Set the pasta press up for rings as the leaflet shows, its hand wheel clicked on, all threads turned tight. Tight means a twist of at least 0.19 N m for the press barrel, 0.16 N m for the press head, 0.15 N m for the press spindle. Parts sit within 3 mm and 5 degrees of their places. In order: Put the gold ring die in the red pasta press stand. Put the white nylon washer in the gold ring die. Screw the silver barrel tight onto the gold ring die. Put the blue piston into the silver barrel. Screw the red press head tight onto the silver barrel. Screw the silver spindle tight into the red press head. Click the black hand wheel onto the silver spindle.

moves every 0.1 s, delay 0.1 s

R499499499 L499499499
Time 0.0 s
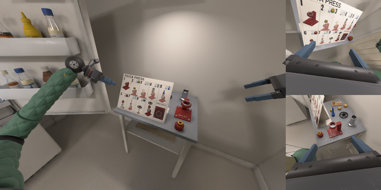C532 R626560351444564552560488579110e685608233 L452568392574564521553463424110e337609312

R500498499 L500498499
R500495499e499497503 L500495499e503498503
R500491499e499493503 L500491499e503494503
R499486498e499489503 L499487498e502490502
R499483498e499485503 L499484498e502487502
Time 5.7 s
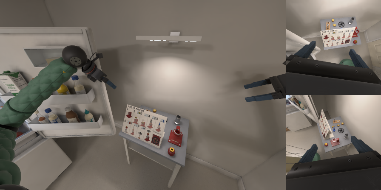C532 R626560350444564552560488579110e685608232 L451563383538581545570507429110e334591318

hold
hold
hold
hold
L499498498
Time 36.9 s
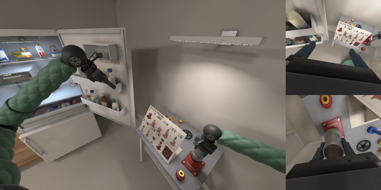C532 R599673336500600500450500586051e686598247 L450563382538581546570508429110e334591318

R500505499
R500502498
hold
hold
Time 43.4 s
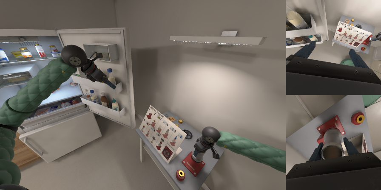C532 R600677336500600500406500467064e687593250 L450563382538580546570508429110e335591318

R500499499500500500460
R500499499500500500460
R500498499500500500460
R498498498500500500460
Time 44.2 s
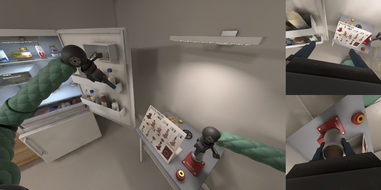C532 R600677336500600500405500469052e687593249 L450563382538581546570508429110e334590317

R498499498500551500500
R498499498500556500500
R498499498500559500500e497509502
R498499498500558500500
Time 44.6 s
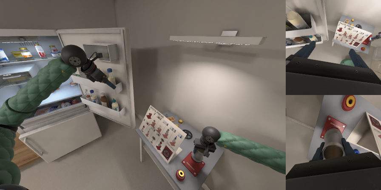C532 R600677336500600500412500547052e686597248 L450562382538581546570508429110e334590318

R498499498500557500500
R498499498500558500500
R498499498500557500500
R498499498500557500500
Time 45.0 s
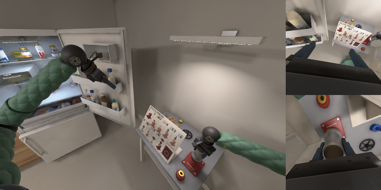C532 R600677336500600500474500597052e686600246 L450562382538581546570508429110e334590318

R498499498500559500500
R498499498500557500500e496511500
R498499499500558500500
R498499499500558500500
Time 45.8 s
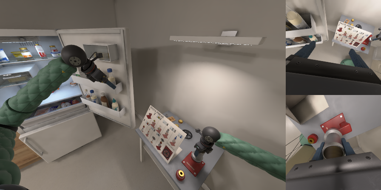C532 R600677336500600500596500527052e683608243 L450563382538581546570508429110e334591318

R498499499500557500500
R498499499500558500500
R499499499500558500500
R499499499500557500500
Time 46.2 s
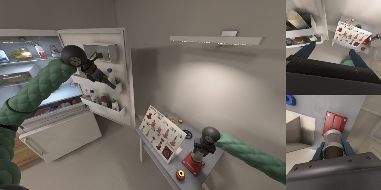C532 R600677336500600500585500448052e682612241 L450563382538581546570508429110e334591318

R499499499500557500500
R499499499500557500500
R499499499500557500500e492517498
R498499499500558500500
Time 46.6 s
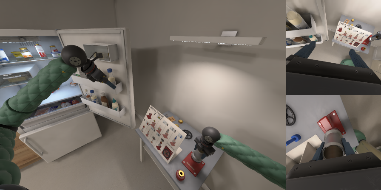C532 R600677336500600500520500402052e679619238 L450563382538580546570508429110e334591318

R499499499500545500500
R499498499500524500500
hold
hold
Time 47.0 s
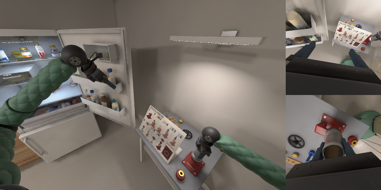C532 R600677336500600500469500405052e677623236 L450563382538580546570508429110e334591318

hold
R499498498500500500512
hold
hold
hold
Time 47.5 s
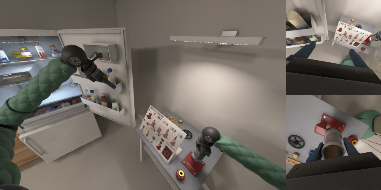C532 R600677336500600500469500405064e677624236 L450563382538580546570508429110e335591318

R500499499500488500500
R500499500500467500500
R500499500501451500500
R500499499501446500500
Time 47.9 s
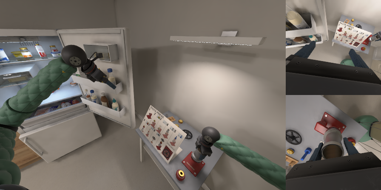C532 R600677336500600500490500400064e678622238 L450563382538580546570508429110e335591318

R501499498500446500500
R500499498500445500500
R500499499500444500500
R500498499500444500500e505486511
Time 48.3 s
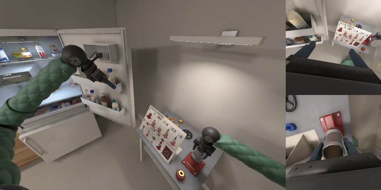C532 R599677336500600500563500422064e681616239 L450563382538580546570508429110e335591318

R501498499500445500500
R501498499500445500500
R500499499500444500500
R500499499500444500500
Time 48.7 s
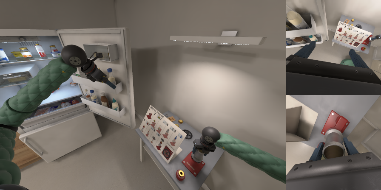C532 R600677336500600500600500491064e683610242 L450563382538580546570508429110e335591318

R500499498500445500500
R500499499500444500500
R500499499500446500500
R500498499500445500500
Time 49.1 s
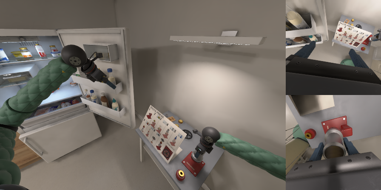C532 R600677336500600500575500566064e684606244 L450562382538580546570508429110e335591318

R500498499500445500500
R500498499500444500500e502490509
R500499499500444500500
R500499499500444500500
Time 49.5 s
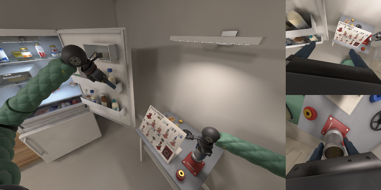C532 R600677336500600500506500600064e685602246 L450562382538580546570508429110e335591318

R500499499500445500500
R500499499500444500500
R500499499500445500500
R501499499500445500500
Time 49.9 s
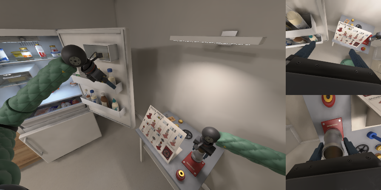C532 R599677336500600500425500567064e686598248 L450562382538580546570508429110e335591318

R501498499500445500500
R500499498500445500500e500492509
R499499499500456500500
R500499499500478500500
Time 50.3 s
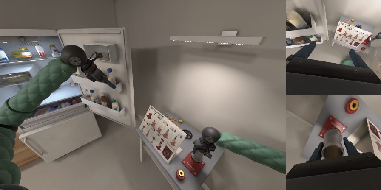C532 R600677336500600500400500503064e687595249 L450562382538580546570508429110e335591318

hold
hold
hold
R500499499500500500460
R500499499500500500460
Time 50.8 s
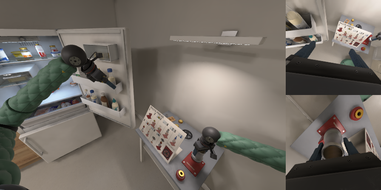C532 R600677336500600500401500484064e687594249 L450563382538580546570508429110e335591318

R500499499500500500460
R498499498500500500460
R499498498500500500490
R499498498500500500490
R499499498500512500490
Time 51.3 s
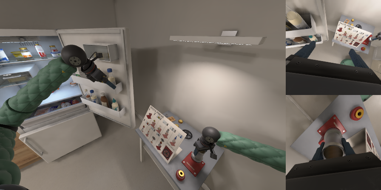C532 R600677336500600500401500484052e687594249 L450563382538581546570508429110e334591318

R499499498500532500500
R498499498500547500500
R498499498500553500500
R498499498500552500500
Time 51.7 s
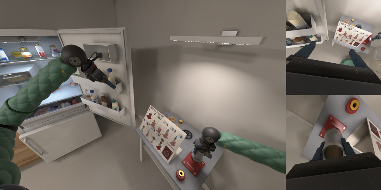C532 R600677336500600500403500523052e687595248 L450562382538580546570508429110e334590318

R498499498500553500500
R498499498500553500500e497509501
R498499498500553500500
R498499498500553500500
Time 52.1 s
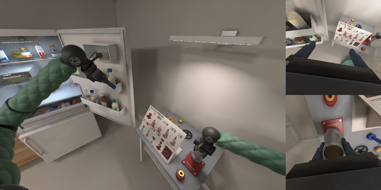C532 R600677336500600500444500583052e686599247 L450562382538581546570508429110e334590318

R498499498500554500500
R498499498500553500500
R498499499500554500500
R498499499500553500500e496510501
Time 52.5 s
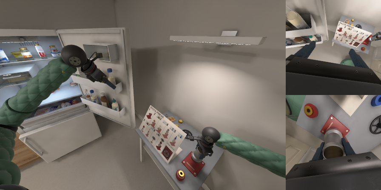C532 R600678336500600500517500598052e685603245 L450563382538581546570508429110e334590318

R498499499500553500500
R498499499500554500500
R498499499501554500500
R498499499501550500500
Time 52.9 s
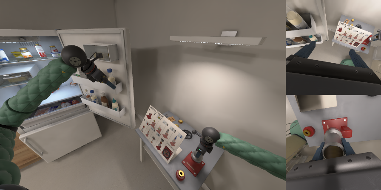C532 R600678336500600500581500559052e684606244 L450563382538581546570508429110e334591318

R498499499501547500500
R498499499501545500500
R498499499501543500500e496510501
R498499499501542500500
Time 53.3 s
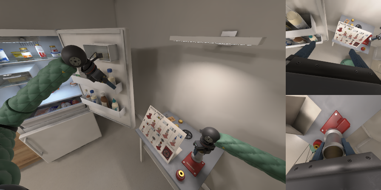C532 R600678336500600500600500495052e682611242 L450563382538581546570508429110e334591318

R498499499500544500500
R498499499500536500500
R499499499500522500500
hold
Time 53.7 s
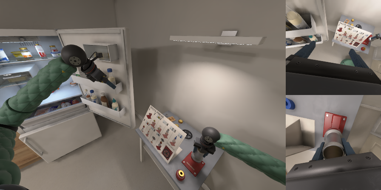C532 R600678336500600500584500445052e682613241 L450562382538580546570508429110e334591318

R499499499
hold
R499499499500502500513
hold
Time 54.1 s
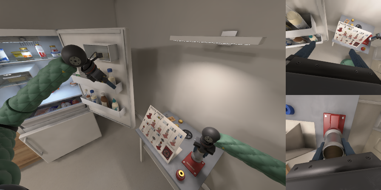C532 R600678336500600500581500441051e681614240 L450562382538580546570508429110e335591318

hold
hold
R500491499
R500477499
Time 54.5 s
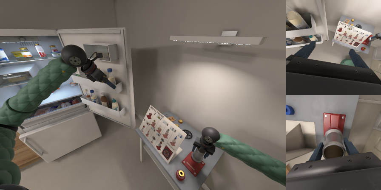C532 R600677336500600500580500440065e682614241 L450562382538580546570508429110e335591318

R502463501501499500500
R504455503501497501500
R510462511502493502500
R519481524504487503500
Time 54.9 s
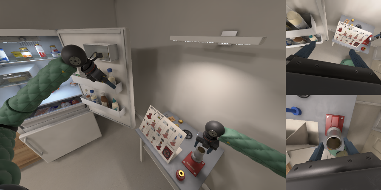C532 R601661339499600502583502444065e684608242 L450562382538580546570508429110e335591318

R527497533505483503500
R529505536506482503500
R529508537507482503500
R527509536507482503500
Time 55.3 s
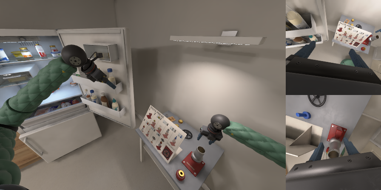C532 R611662352494600507593508463065e685606242 L450562382538581546570508429110e335591318

R524510536508482502500
R521511538508482501500e494505516
R512513539508482501500
R501515541508482501500
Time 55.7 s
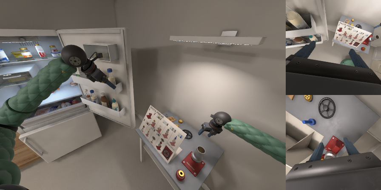C532 R621667367488598515599514490065e684606245 L450563382538581546570508429110e334591318

R486516538509482500500
R474515533509482500500
R464513527509482500500
R459511521510483500500
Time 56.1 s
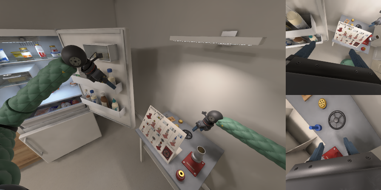C532 R612675384481595523597514521065e677615257 L450563382538581546570508429110e334591317

R457509517510483499500
R456510516510483499500
R458511515510483499500
R458513515510484499500
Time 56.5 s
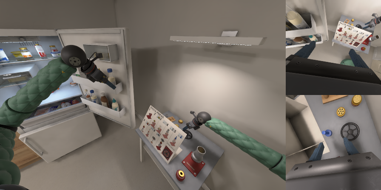C532 R597679391476592530590509543065e672620262 L450563382538580546570508429110e334590317

R464513513509486498500
R473511509507489499500
R485508504505493499500
R493506501503496500500
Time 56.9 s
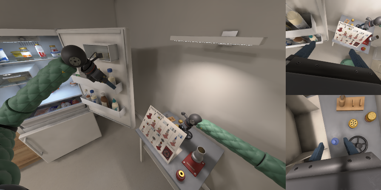C532 R583684396472589535580501560065e666626268 L450563382538581546570508429110e335590317

hold
R501500499
R501499498500500500500
hold
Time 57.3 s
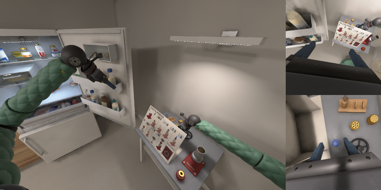C532 R582686396471589536579500562065e664627269 L450563382538580546570508429110e335590317

R501499499
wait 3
R502499498
hold
hold
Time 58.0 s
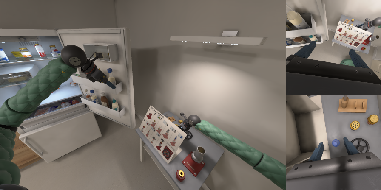C532 R582686396471589536579500562065e665627269 L450563382538580546570508429110e335590317

hold
R501510499500500500481
R501522499
R501523499
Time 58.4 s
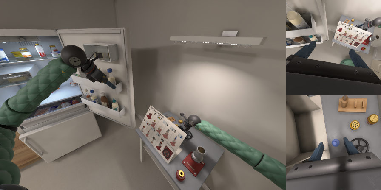C532 R582687396471589536579500562065e664628269 L450563382538580546570508429110e335590317

R501516499
R501511499
R500508498
R500504499
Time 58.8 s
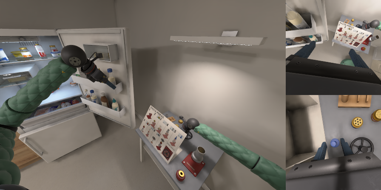C532 R583696396471589536579500562046e663631268 L450563382538580546570508429110e335590317

hold
hold
hold
R501499499500500500460
R501499498500500500460
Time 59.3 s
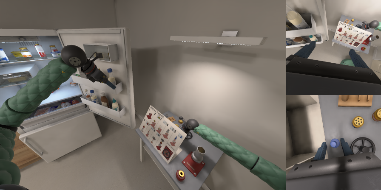C532 R582697396471589536579500562046e662631268 L450563382538580546570508429110e335590317

R500498498501500500460
R500498499501500500470
R501499499500500500500
hold
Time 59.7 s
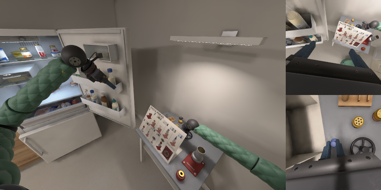C532 R582697396472589536579500562017e662632268 L450563382538580546570508429110e335590317

R502492498
R503480496500501500500
R508466492500502500500
R515457487500502500500e517480494
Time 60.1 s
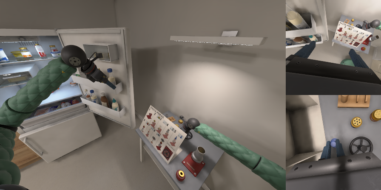C532 R584690395472589537580500561017e665629266 L450563382538580546570508429110e335590317

R521453482500503500500e521476489
R523453480500503500500e521476486
R524453478500503500500e520476484
R524454478500503501500e519476483
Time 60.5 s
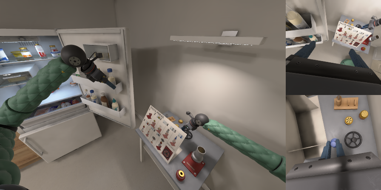C532 R591673388474589538582499558017e672620261 L450563382538580546570508429110e334590317

R524455477500503500500e519475482
R523456477500503500500
R521455473500503500500
R518458469500503500500
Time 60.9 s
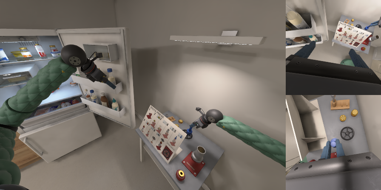C532 R601655379476589539584500554017e681609252 L450562382538580546570508429110e334590318

R514461465500503500500
R510465460500503500500
R503470454500503500500
R495479451500503501500
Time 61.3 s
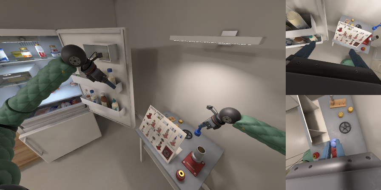C532 R606639364478589540587499550017e688596239 L450562382538580546570508429110e334590318

R489486450500503501500
R486492452499503500500
R487496459
R490501470500501500500
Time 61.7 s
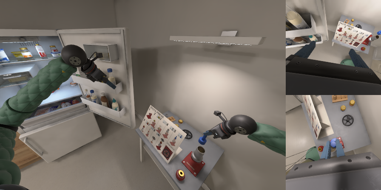C532 R602634344479589541589500546017e693586225 L450562382538580546570508429110e334591318

R494503482
R497504490500501500500
R499503496
hold
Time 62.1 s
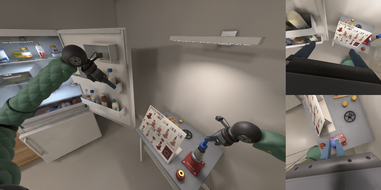C532 R600636338480589542590499544017e694582220 L451562382538581546570508429110e335591318

hold
hold
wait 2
R499499499
hold
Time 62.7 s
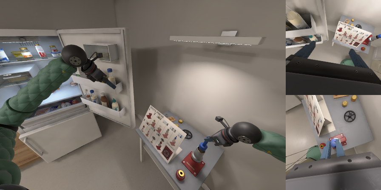C532 R599636338480589542590499545017e694582220 L450562382538580546570508429110e335591318

R499499498
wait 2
R499498499
R499502499
R499509499e499505505
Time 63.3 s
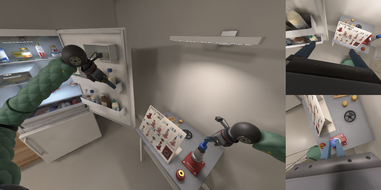C532 R599636338480589542590499545017e694582220 L450562382538580546570508429110e335591318

R500514499
R500513499
R500512498
R500513498
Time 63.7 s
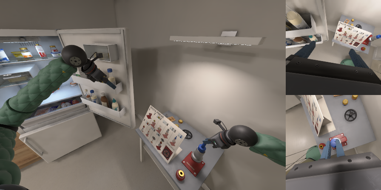C532 R599642338480589542590499545017e693584220 L450563382538581546570508429110e335591318

R499518499
R499523499
R500526499
R500528499
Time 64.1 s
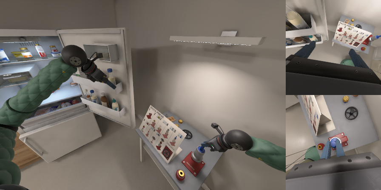C532 R599651338480589542590499545017e693587220 L450563382538581546570508429110e335591318

R499524499
R499516498
R500511498
R500508499
